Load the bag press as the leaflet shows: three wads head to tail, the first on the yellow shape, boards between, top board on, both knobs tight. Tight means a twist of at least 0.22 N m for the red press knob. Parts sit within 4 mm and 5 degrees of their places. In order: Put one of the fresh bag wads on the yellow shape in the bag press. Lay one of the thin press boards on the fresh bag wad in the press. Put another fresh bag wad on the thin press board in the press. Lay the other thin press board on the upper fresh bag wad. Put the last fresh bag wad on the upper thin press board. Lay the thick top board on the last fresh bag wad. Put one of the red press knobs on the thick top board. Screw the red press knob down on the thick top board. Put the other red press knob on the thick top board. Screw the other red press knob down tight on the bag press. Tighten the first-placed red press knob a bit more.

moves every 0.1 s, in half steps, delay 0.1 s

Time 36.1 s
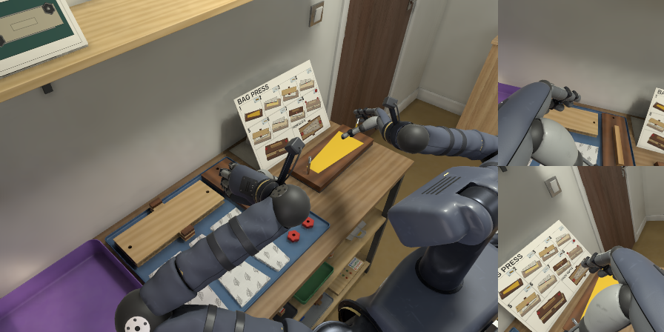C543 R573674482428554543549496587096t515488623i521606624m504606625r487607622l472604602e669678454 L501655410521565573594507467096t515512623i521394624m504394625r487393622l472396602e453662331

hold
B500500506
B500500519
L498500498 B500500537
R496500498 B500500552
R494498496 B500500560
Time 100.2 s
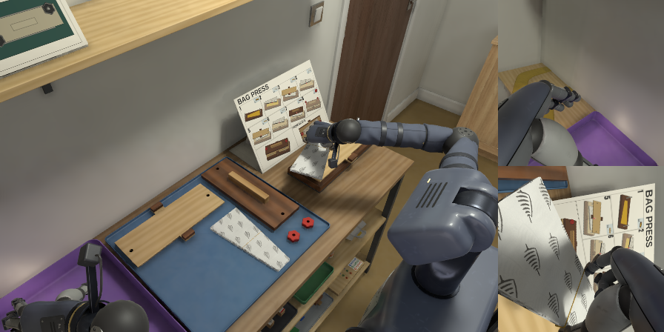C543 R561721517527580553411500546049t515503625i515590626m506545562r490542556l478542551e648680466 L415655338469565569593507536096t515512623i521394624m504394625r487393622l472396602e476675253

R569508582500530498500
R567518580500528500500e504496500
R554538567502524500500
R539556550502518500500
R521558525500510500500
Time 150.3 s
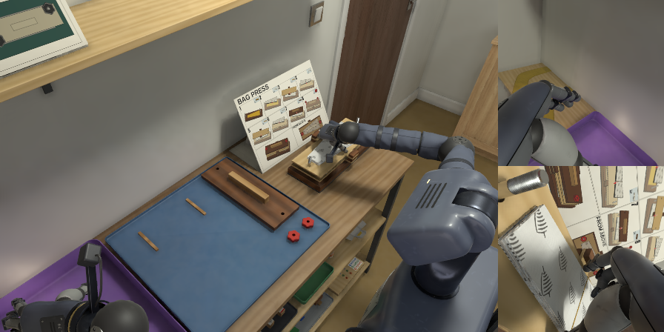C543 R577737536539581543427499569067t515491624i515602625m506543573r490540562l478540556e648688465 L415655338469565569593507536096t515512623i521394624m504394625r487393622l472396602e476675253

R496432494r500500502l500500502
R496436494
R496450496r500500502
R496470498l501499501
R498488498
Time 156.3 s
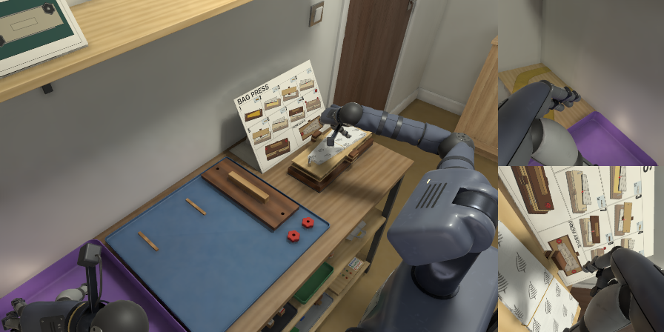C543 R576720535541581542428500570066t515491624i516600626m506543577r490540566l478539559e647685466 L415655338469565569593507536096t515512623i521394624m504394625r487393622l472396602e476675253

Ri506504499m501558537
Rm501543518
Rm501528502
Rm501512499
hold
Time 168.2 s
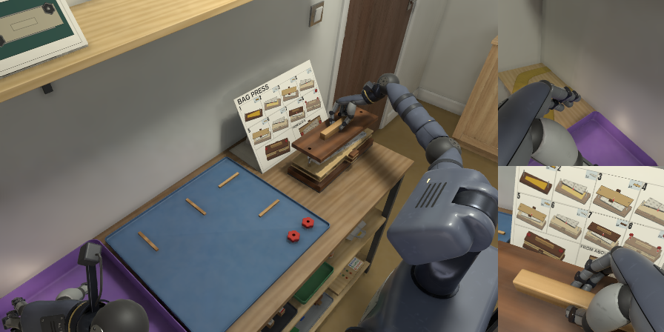C543 R579718540466587464430502572018t516529624i524562626m506562625r490543556l478542551e641691468 L415655338469565569593507536096t515512623i521394624m504394625r487393622l472396602e476675253

R502502496504496502500
R506508496506492502500
R506504498504494502500
hold
hold
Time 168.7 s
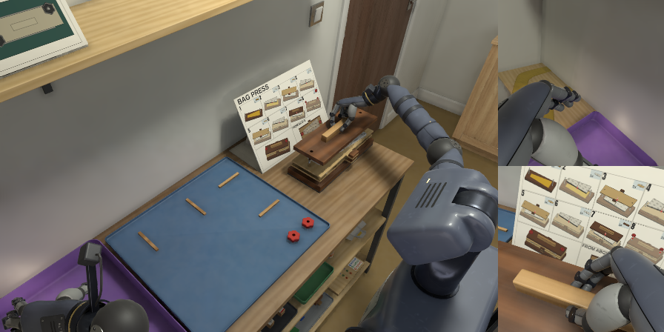C543 R579719539467588465428500569018t516529624i524562626m506562625r490543556l478542551e641692468 L415655338469565569593507536096t515512623i521394624m504394625r487393622l472396602e476675253

hold
R500504498
R500510498
R500512498
R500510498
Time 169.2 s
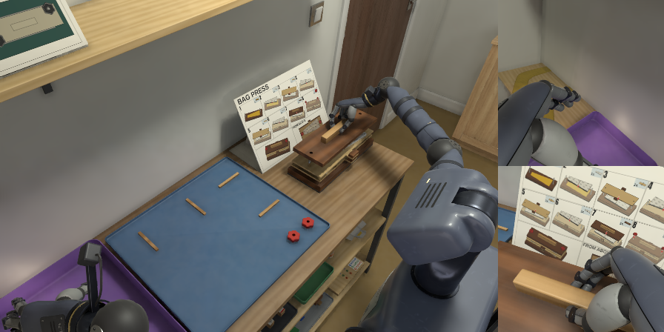C543 R579721539467588465427499569018t516529624i524562626m506562625r490543556l478542551e642692467 L415655338469565569593507536096t515512623i521394624m504394625r487393622l472396602e476675253

R500504498
hold
Rt503528490m499488495
hold
R500498500
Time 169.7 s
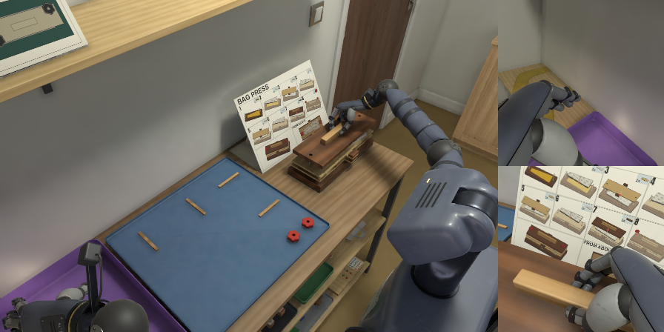C543 R579723539467588465427499569018t516529624i524562626m506562625r490543556l478542551e642693467 L415655338469565569593507536096t515512623i521394624m504394625r487393622l472396602e476675253

R500510500
R500522498
R502522498
R502516498
hold
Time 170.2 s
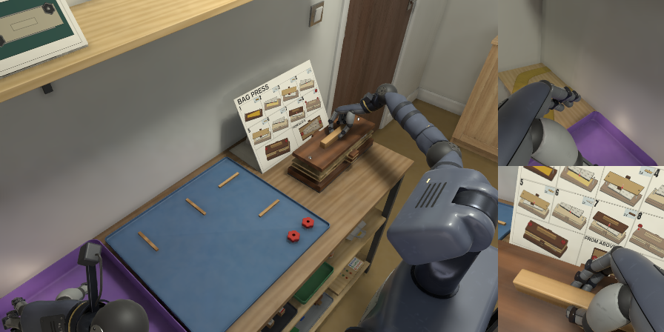C543 R579727539467588465427500569018t515529624i524562626m506562626r490543556l478542551e642695467 L415655338469565569593507536096t515512623i521394624m504394625r487393622l472396602e476675253

R500498498
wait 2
R500500498t502514496i499492497m500494497
Rt499500500i500499500m500499500
Rt500499500i500502500m500501500
Rt500497500i500503500m500503500
Rt500497500i500504500m500504500
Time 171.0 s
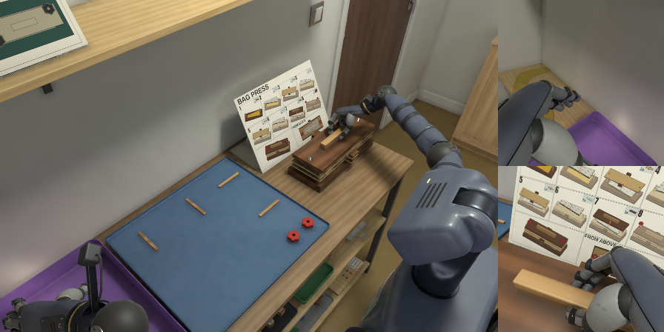C543 R579729539466588466427499569021t515527625i524563626m506563626r490543556l478542551e642695467 L415655338469565569593507536096t515512623i521394624m504394625r487393622l472396602e476675253

Rt500493500i500508500m500508500r500499502l500499501
Rt500490500i500512500m500512500r500498504l501497503
Rr500499503l500499504
Rt500496500r500499506l500499503
Rl500501504
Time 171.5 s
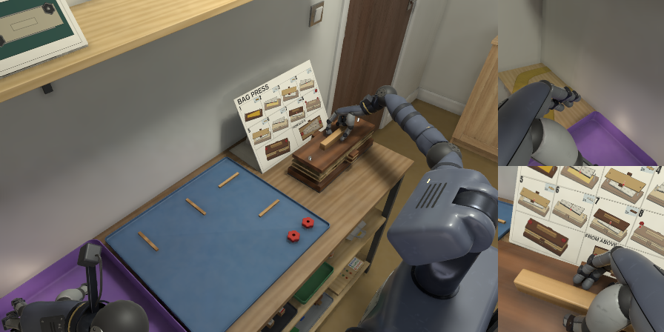C543 R579729539467588465427499569043t515517625i524575626m506575626r490541559l478540553e642695467 L415655338469565569593507536096t515512623i521394624m504394625r487393622l472396602e476675253

Rr500499505l501499505
Rr500500502
R500490500r500500502
R500472502
R502452502
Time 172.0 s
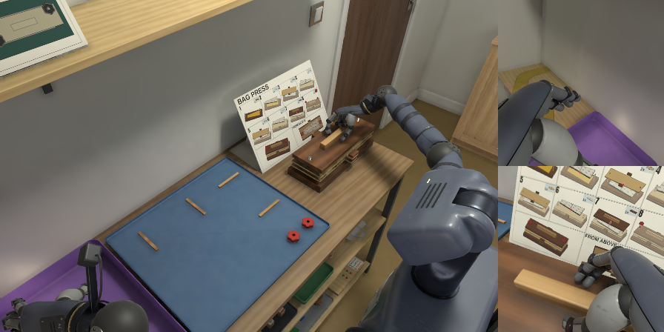C543 R579729539467588465427499569046t515516625i524577626m506577626r490540565l479539559e642695467 L415655338469565569593507536096t515512623i521394624m504394625r487393622l472396602e476675253

R504440502
R504442504
R504454504
R502474504
R500490502
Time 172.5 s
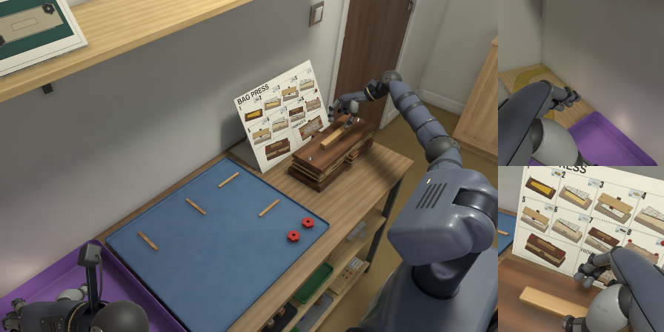C543 R580714540466588466427499569046t515516625i524577626m506577626r490540566l479539559e640690468 L415655338469565569593507536096t515512623i521394624m504394625r487393622l472396602e476675253

hold
hold
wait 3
R500502500
hold
hold
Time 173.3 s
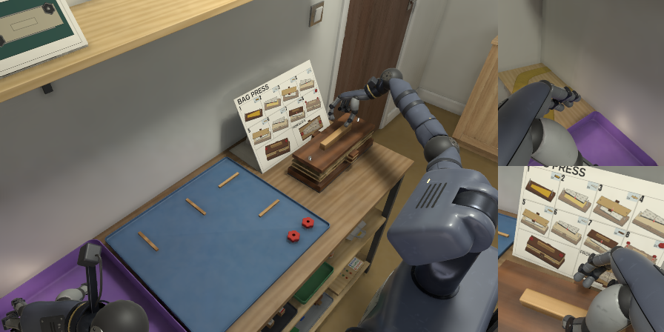C543 R580713540467588465427499569046t515516625i524577626m506577626r490540566l479539559e639690469 L415655338469565569593507536096t515512623i521394624m504394625r487393622l472396602e476675253

hold
R491500478502496496500t500497500i500503500m500503500
R479504451506492494500
R470506426510488491500e565486474
R461506408512484491500
R458508400513482489500
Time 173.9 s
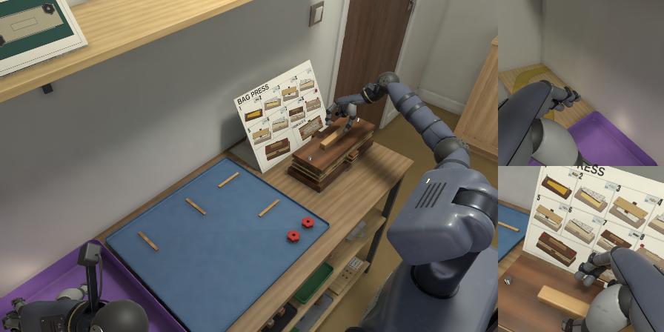C543 R576714531473590467424500565051t515514625i524580626m506580626r490540566l479539559e648689465 L415655338469565569593507536096t515512623i521394624m504394625r487393622l472396602e476675253

R456512396513482489500
R456516398514482491500
R458520400514482491500
R458524400514482493500
R458530402514482493500
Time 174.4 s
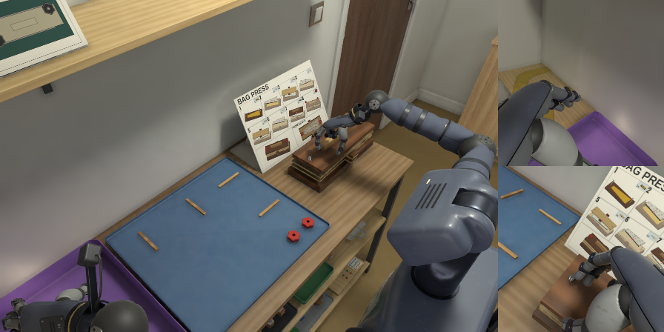C543 R566718505485596476415500552052t515514625i524580626m506580626r490540566l479539559e659682460 L415655338469565569593507536096t515512623i521394624m504394625r487393622l472396602e476675253

R460536404514484493500
R461542406514484493500
R461544406514484493500
R463546408514484495500
R465546412514484495500
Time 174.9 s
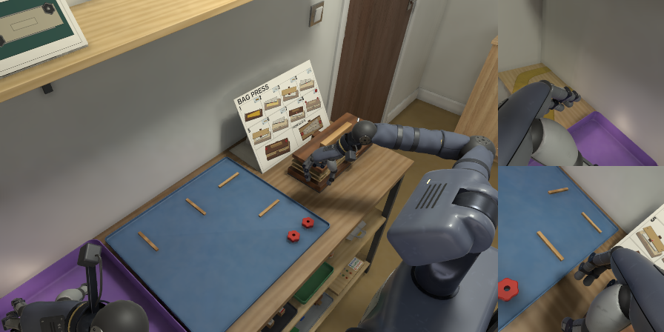C543 R554729476496599489407501536052t515514625i524580626m506580626r490540566l479539559e657684460 L415655338469565569593507536096t515512623i521394624m504394625r487393622l472396602e476675253

R467542418512486495500
R474532437510488497500
R482520459508492500500
R491510478
R498504492
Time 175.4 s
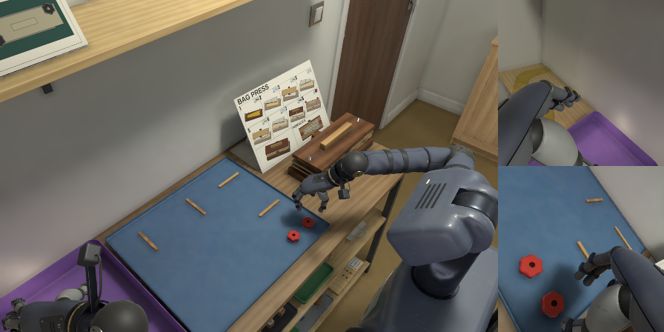C543 R546739457500600500403500525052t515514625i524580626m506580626r490540566l479539559e649696463 L415655338469565569593507536096t515512623i521394624m504394625r487393622l472396602e476675253

hold
hold
R502518500
R502536500
R500540500
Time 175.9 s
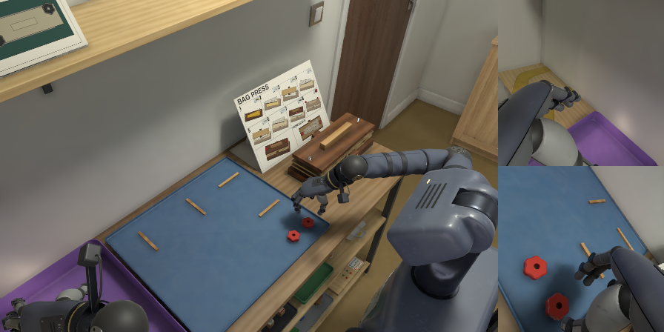C543 R546741456500600500403500525052t515514625i524580626m506580626r490540566l479539559e649697463 L415655338469565569593507536096t515512623i521394624m504394625r487393622l472396602e476675253

R500538500500502500500
R500532500e498506498
R500530500e498500500
R500526500500500500500e498506498
R502524500
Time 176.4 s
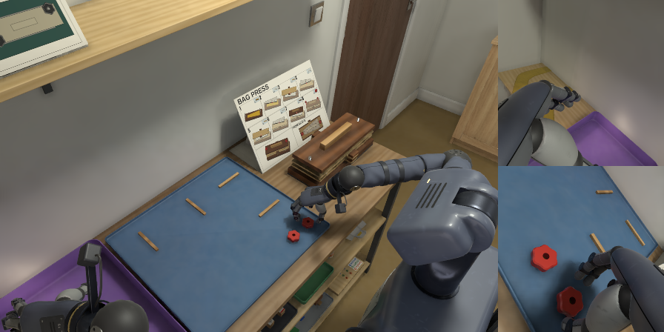C543 R546751456500600500403500525052t515514625i524580626m506580626r490540566l479539559e649699463 L415655338469565569593507536096t515512623i521394624m504394625r487393622l472396602e476675253

R502514500
R500504500
hold
hold
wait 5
Rt500506500i500495500m500494500
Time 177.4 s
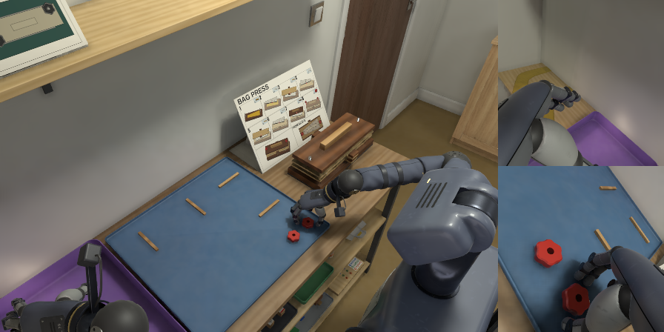C543 R546754456500600500403500525052t515514625i524580626m506580626r490540566l479539559e649700462 L415655338469565569593507536096t515512623i521394624m504394625r487393622l472396602e476675253

hold
Ri500495500m500494500
Rt500505500i500494500m500494500
Rt500505500i500494500m500494500
Ri500494500m500494500
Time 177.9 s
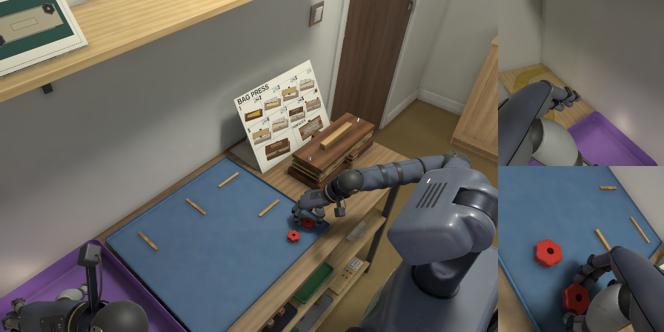C543 R546754456500600500403500525037t515520625i524573626m506572626r490540566l479539559e649700462 L415655338469565569593507536096t515512623i521394624m504394625r487393622l472396602e476675253

Rt500500499i500493499m500499499
Rt500506498i499497499m500497498
Rt501513498i499496499m500495498r500500497l500500498
Rt502519497i499495499m500493498l501500497
Rt502517497r500500497
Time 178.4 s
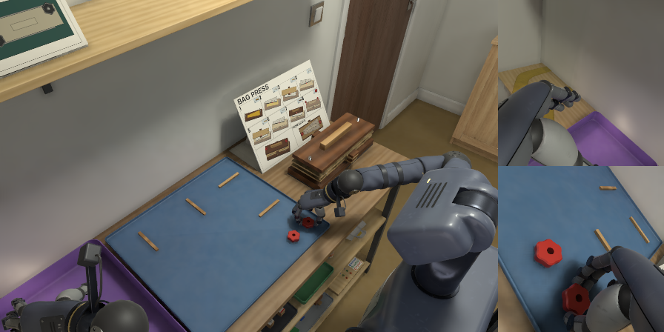C543 R546754456500600500403500525034t515521624i524570625m506570625r490540565l479539559e649700462 L415655338469565569593507536096t515512623i521394624m504394625r487393622l472396602e476675253

Ri499492498m500492497r500500497l501501497
R500490500r500500497
R500474500l500500498
R500450500m500492498r500500497l500500498
R500426500
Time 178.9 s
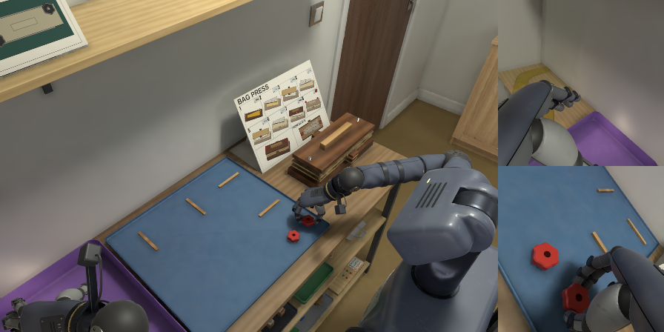C543 R546750456500600500403500525033t515522625i524570626m506570625r490540560l479540555e649699462 L415655338469565569593507536096t515512623i521394624m504394625r487393622l472396602e476675253

R500410500t501515496r500501497l500501498
R500406500
R500418500
R500440500r500501499l500501499
R500464500
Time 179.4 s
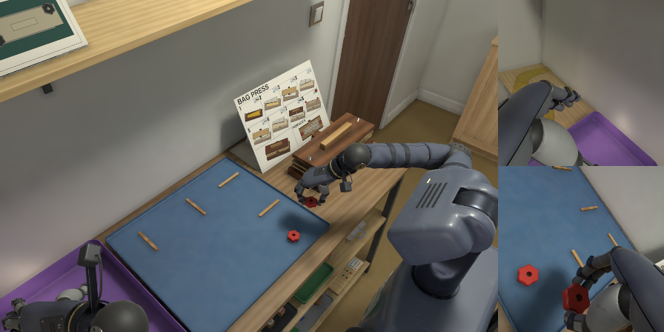C543 R546727456500600500403500525033t515522624i524570625m506570625r490541557l479541552e648694465 L415655338469565569593507536096t515512623i521394624m504394625r487393622l472396602e476675253

R500486500
Rr499501499l500501499
hold
hold
R503490524
R505480552
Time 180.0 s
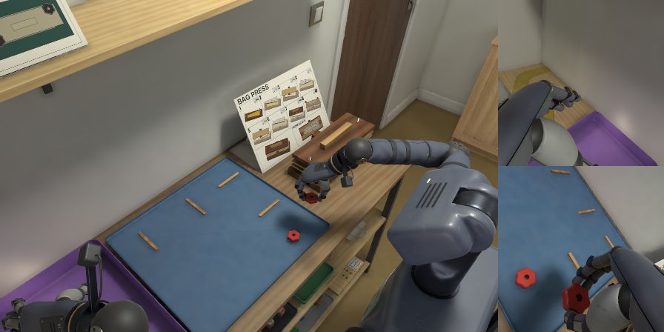C543 R546724457500600500403500525033t515522624i524570625m507570625r490542556l478542551e646693465 L415655338469565569593507536096t515512623i521394624m504394625r487393622l472396602e476675253

R508472576
R511468591
R512468601
R512476605
R510488608
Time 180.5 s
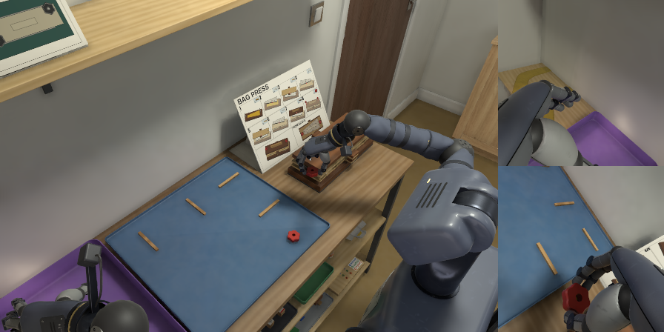C543 R548717478500600500403500525033t515522624i524570625m507570625r490542556l478542551e648690465 L415655338469565569593507536096t515512623i521394624m504394625r487393622l472396602e476675253

R510498608500500500500
R512510603
R511522593
R507532560
R503534526
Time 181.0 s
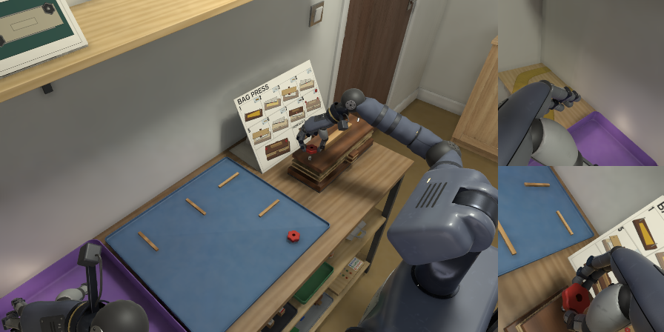C543 R551718508500600499403500525033t515522624i524570625m506570625r490542556l478542551e641694467 L415655338469565569593507536096t515512623i521394624m504394625r487393622l472396602e476675253

R500522506
hold
hold
hold
R500508498
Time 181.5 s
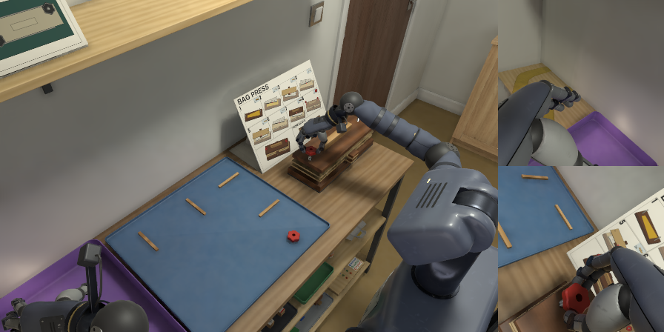C543 R551722510500600500403500525033t515522624i524570625m507570625r490542556l478542551e641695467 L415655338469565569593507536096t515512623i521394624m504394625r487393622l472396602e476675253

R500516498
R500516498
R500512498
R500512500
R500512500
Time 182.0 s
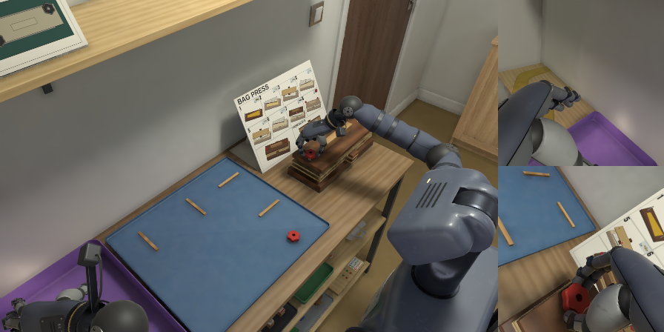C543 R551725510500600500403500525033t515522624i524570625m507570625r490542556l478542551e641696467 L415655338469565569593507536096t515512623i521394624m504394625r487393622l472396602e476675253

R500510500
R500508500
R500506500
hold
hold
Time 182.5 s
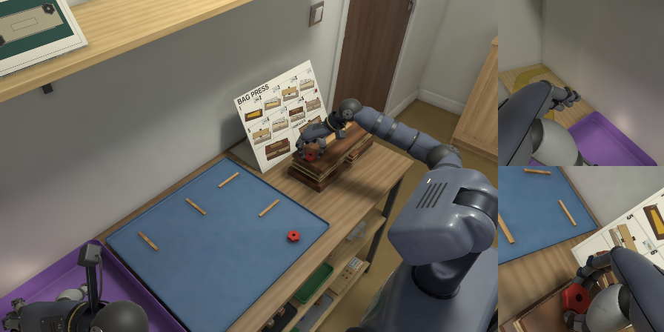C543 R551728510500600500403500525034t515521624i524570625m506570625r490542556l478542551e642696466 L415655338469565569593507536096t515512623i521394624m504394625r487393622l472396602e476675253

Rt500512498i500495499m499495498
Rt500504500i500498500m500498500
Rt500499500i500501500m500501500
Rt500498500i500502500m500502500
Rt500497500i500504500m500503500
Rt500497500m500503500
Rt500498500i500503500m500503500
Rt500501500r500498503l500500503
Rt500501500r500498506l500499504
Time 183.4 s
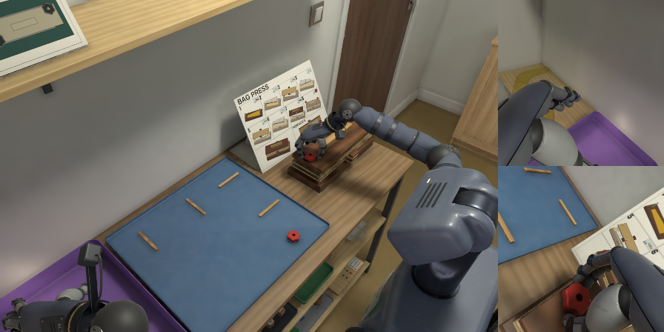C543 R551728510500600500403501525042t515517624i524574626m506574626r490542556l478542551e642696466 L415655338469565569593507536096t515512623i521394624m504394625r487393622l472396602e476675253

R500496500m500501500r500499505l501497506
R500494500r500500503l501498503
Rr500500502l500500502e502492502
Rr500500502l500500502
Rr500500502
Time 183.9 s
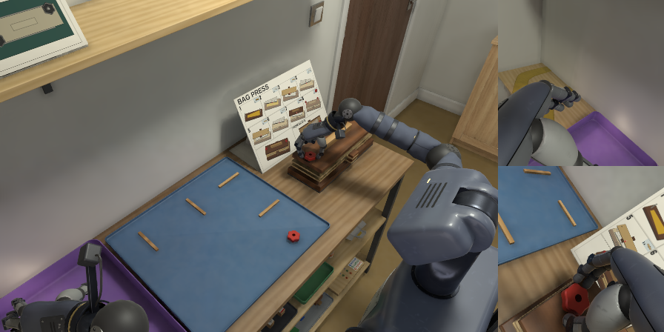C543 R551728510500600500403500525042t515518624i524575626m506575626r490541562l478540556e642696467 L415655338469565569593507536096t515512623i521394624m504394625r487393622l472396602e476675253

Rr500500502
R502500496r500500502l501500501
R509500477r500500502
R516500461
R515500481l500499501
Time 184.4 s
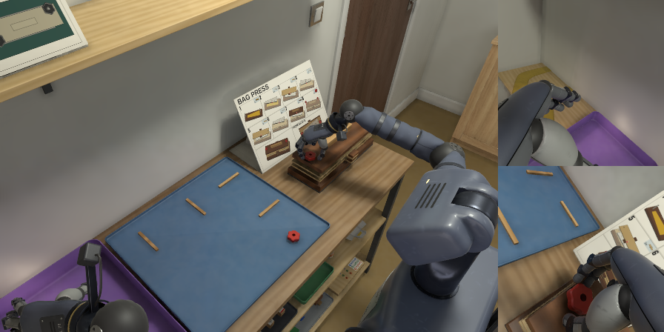C543 R552728507500600500403500525043t515518624i524575626m506578626r490540565l479540559e644694466 L415655338469565569593507536096t515512623i521394624m504394625r487393622l472396602e476675253

R511500509m500494499
R510500529m500492498
R512500537m499490498
R518500535i499499500m499489498
R518500529m499490498
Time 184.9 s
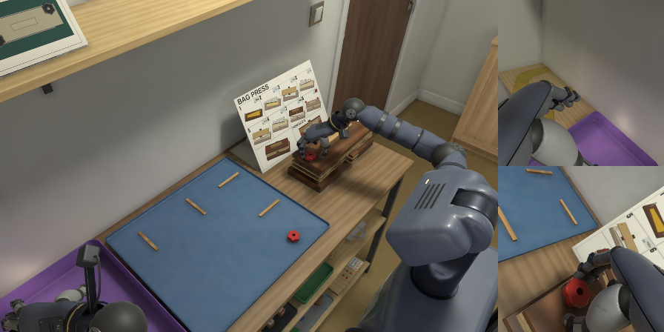C543 R554728509500600499403500525046t515518624i525579626m507579626r490540566l478539560e645694466 L414655338469565569593507536096t515512623i521394624m504394625r487393622l472396602e476675253

R487502525i498492499m500493498
R455502519i498489499m500500499
R458502500m500504501
R481500481i500499500m500505502
R492498468i501502500
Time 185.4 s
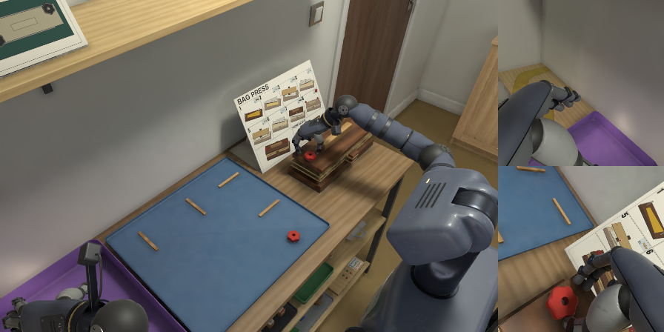C543 R549728515500600499403501525041t513516625i523573625m506572624r490540566l478539560e637697468 L415655338469565569593507536096t515512623i521394624m504394625r487393622l472396602e476675253

R488500463t505505500 L502498496
R480500465t507507500i500502500
R480500471t508510500
R513500475t506512499
R549500483t503511499
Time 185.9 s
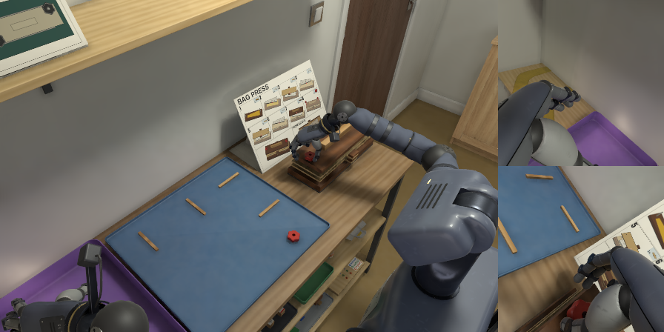C543 R547728506500600500403501525044t517516625i524575625m506575626r490540566l478539560e639697467 L415655338469565569593507536096t515512623i521394624m504394625r487393622l472396602e476675253

R548498501t499502500 L504498502
R523500519t497497500
R510502533m499495498
R512502539t498497500m499492498 L498502504
R520502535m499491498
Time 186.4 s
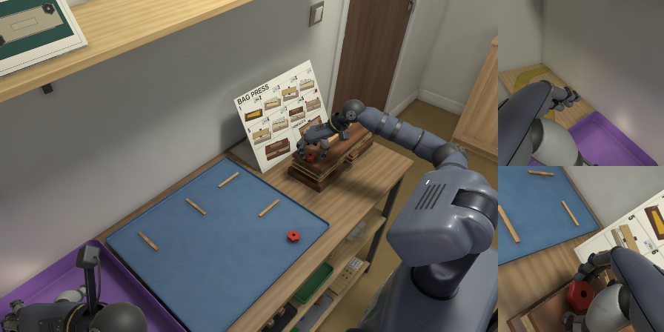C543 R553728508500600500403500525044t516520624i524576625m507581627r490540566l478539560e645694466 L414655337469565569593507536096t515512623i521394624m504394625r487393622l472396602e476675253

R520502529i499495500m500492498 L506496502
R487502523i499491500
R453502517i499488499m500501500
R454502499m500503501 L498500498
R479500481i499500500
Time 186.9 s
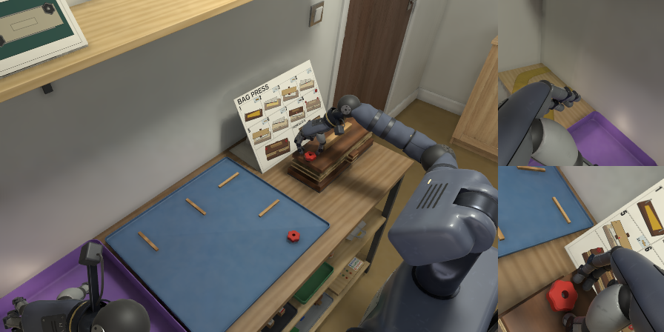C543 R551728515500600499403500525040t515518624i524574625m506572624r490540566l478539560e638697468 L415655338469565569593507536096t515512623i521394624m504394625r487393622l472396602e475675253

R492498468i500503501m500502501
R488500463t505504500
R480500465t507507500
R480500469t508510500 L496504496
R513500475t506512500e532482492
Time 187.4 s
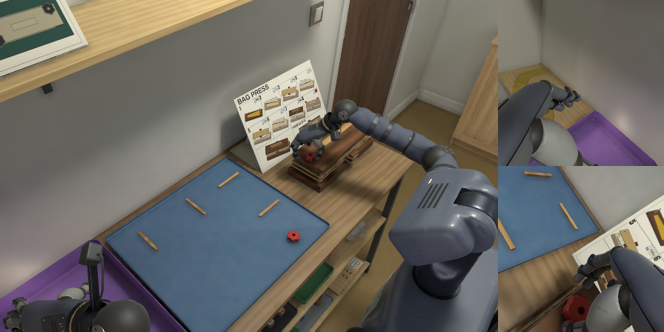C543 R547728507501600500403501525049t515511625i524575626m506575625r490540566l478539560e639698467 L415655338469565569593507536096t515512623i521394624m504394625r487393622l472396602e475675253

R549500483t503511500
R548498501t499502500 L504496504
R523500519t497497500
R510502533m499495499
R512502539m499491499 L498502504
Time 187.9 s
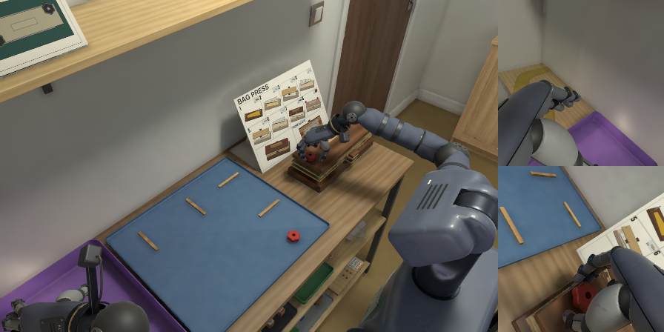C543 R553728507500600500403500525043t516520624i524575626m507582626r490540566l478539560e646694465 L415655337468565569593507536096t515512623i521394624m504394625r487393622l472396602e476675253

R520502535m499491498
R520502529i499495499m500492498
R487502523i498491499
R453502517i498488498m500501500
R456502499i499493499m500503501 L498502498
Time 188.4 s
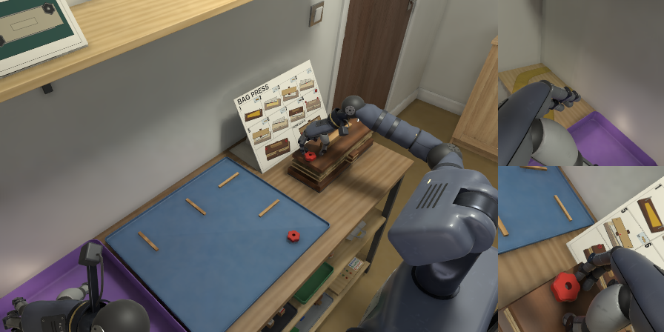C543 R553728514500600499403500525040t515519624i523576625m506571624r490540566l478539560e642695467 L415655338469565569593507536096t515512623i521394624m504394625r487393622l472396602e475675253

R479500481i501500500
R490498469i501503501
R488498463t505504500m500501500 L502498496
R480500465t507507500
R480500469t508510500
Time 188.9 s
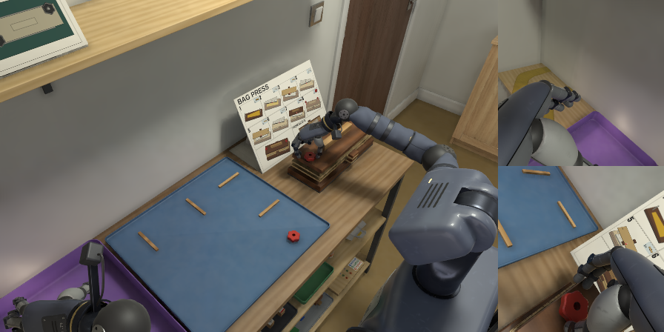C543 R548728509501600500403501525049t512511625i524575625m506575625r490540566l478539560e639697467 L415655338469565569593507535096t515512623i521394624m504394625r487393622l472396602e476675253

R513500475t505512499
R549500483t502511499
R548498501t499501500 L504496502
R523498519t498497500
R510502533t497496500
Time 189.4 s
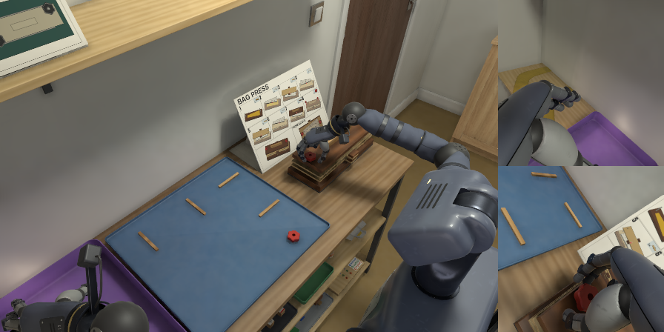C543 R553728505500600500403500525041t517522624i524575625m507582626r490540566l478539560e646694465 L415655337468565569593507536096t515512623i521394624m504394625r487393622l472396602e476675253

R512502539m499491499 L498502504
R520502535m499491499
R521502525i499495499m499492498
R496502500i498491499 L504498502
R471502482i498487499m500500499
